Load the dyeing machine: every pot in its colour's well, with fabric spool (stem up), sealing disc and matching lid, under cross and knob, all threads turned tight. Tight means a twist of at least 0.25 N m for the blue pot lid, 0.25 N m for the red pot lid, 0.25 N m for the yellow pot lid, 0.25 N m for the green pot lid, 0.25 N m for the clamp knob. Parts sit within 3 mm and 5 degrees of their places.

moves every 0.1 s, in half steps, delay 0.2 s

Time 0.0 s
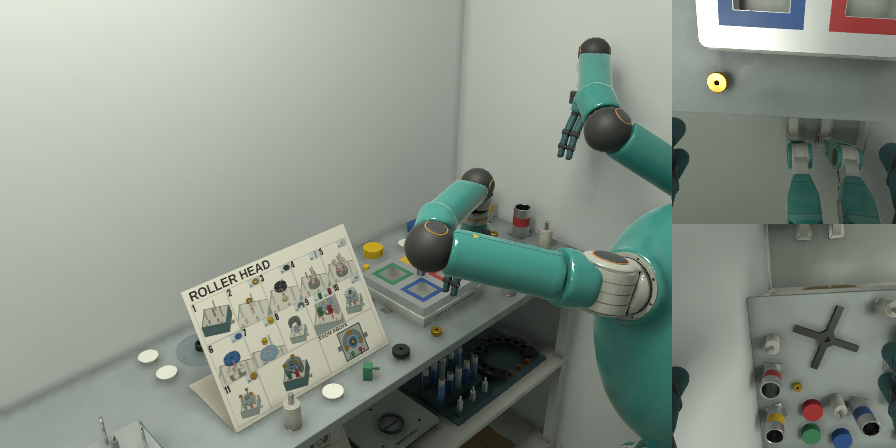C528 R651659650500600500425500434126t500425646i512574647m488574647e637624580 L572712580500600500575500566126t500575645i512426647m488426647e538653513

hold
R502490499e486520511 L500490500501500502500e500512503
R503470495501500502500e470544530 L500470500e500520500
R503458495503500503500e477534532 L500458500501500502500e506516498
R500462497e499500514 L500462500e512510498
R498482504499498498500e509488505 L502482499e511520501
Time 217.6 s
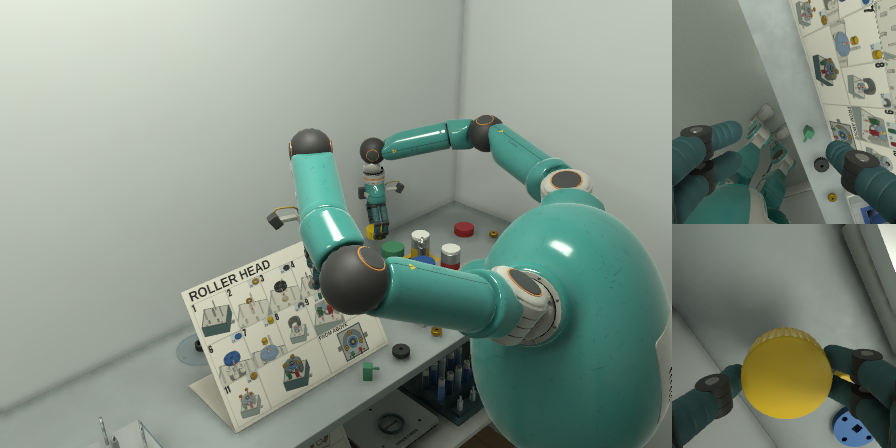C528 R520720666500600500543500410049t500467645i512533647m488534646e592650653 L486662509500600499469501595056t500537645i512464646m488464646e503623439

R516462482498398501500t500520495m500483497
R516460482496398502500
R516460482496400502500
R516464482496400500500
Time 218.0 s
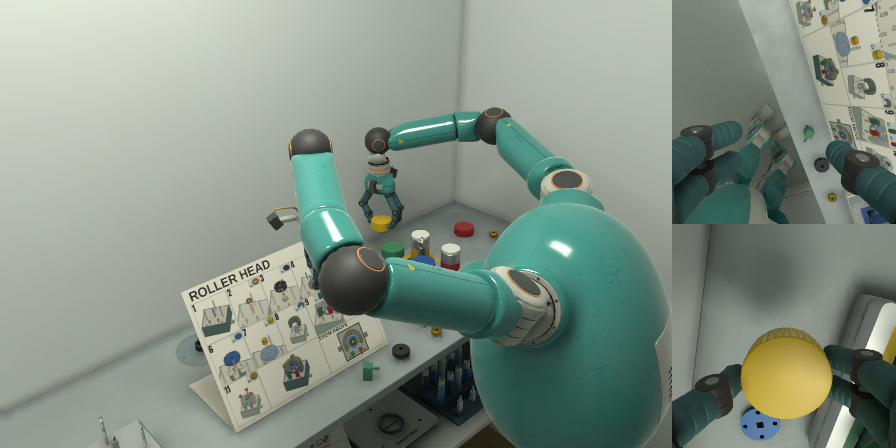C528 R523711662500600500593500464049t500467645i512533647m488534646e597646654 L486662509500600499469501595056t500537645i512464646m488464646e503623439

R516468480497398499500
R516470480496398502500
R518472479496400502500e522488502
R521476480496400500500t500520495i500484497m500484497e519488501
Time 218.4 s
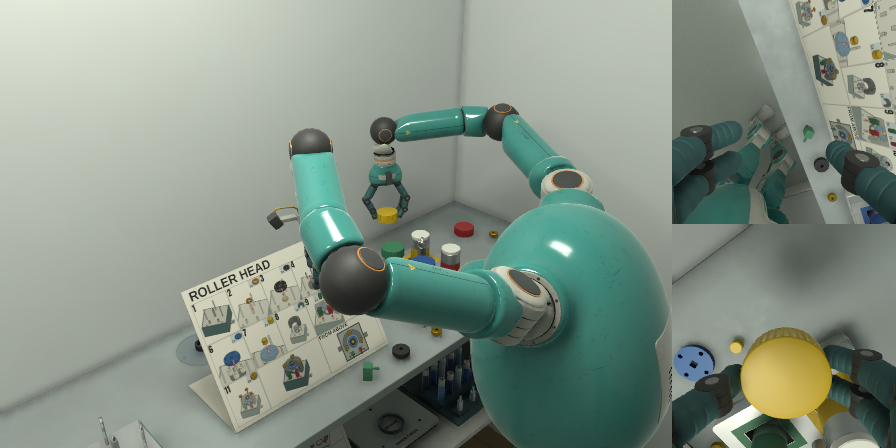C528 R527704658500600500592500539049t500467645i512533647m488534647e601645655 L486662509500600499469501595056t500537645i512464646m488464646e503623439

R520478478496400500500e519492501
R520484478496400502500e520496503
R522484477496398502500e520496503
R522488474496398500500e520498503
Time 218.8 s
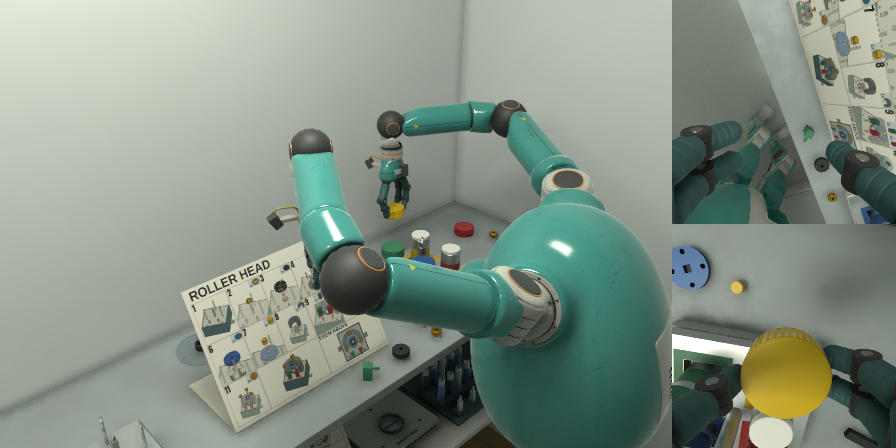C528 R531699653500600499541501591049t500467645i512533647m488534647e606642656 L486662509500600499469501595056t500537645i512464646m488464646e503623439

R524490473496400500500t500519495
R524492473496400502500
R524496473496400502500
R525498471496400500500
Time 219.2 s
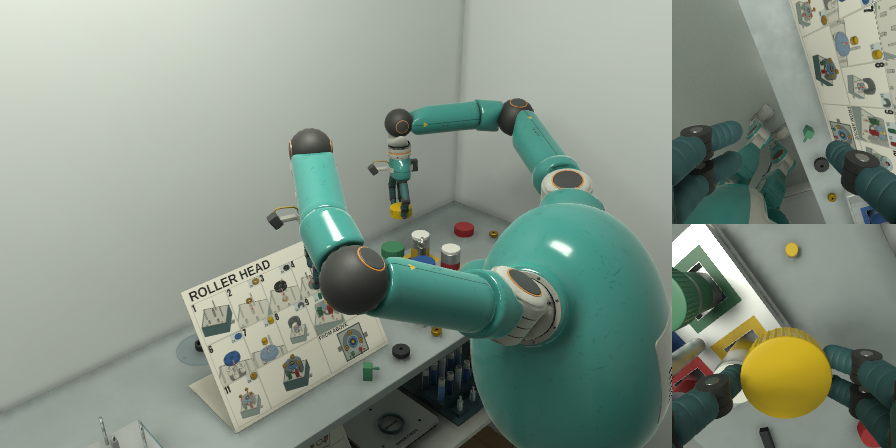C528 R536697647500600499466501594049t500467645i512533647m488534647e610642656 L486662509500600499469501595056t500537645i512464646m488464646e503623439

R527502470496400500500e519496501
R528504471495398503500
R528504471495402503500
R522504477496420500500
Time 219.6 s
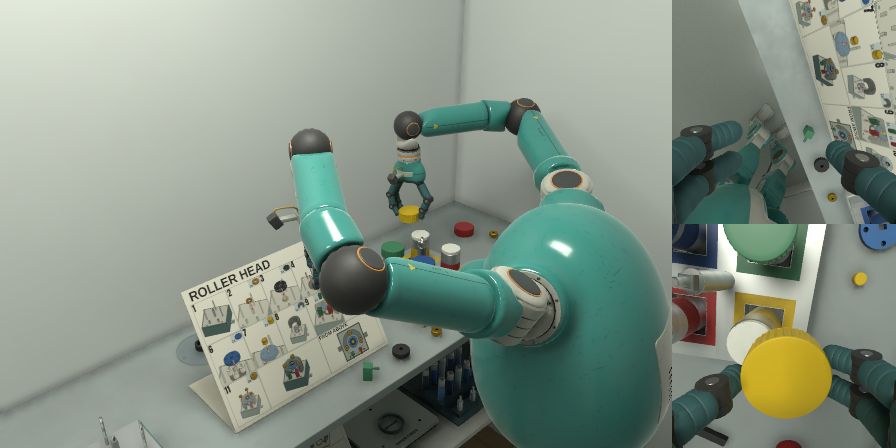C528 R542697641501600499411501545049t500467645i512533647m488534647e614642657 L486662509500600499469501595056t500537645i512464646m488464646e503623439

R516506482497444499500
R508504489498470501500
hold
hold
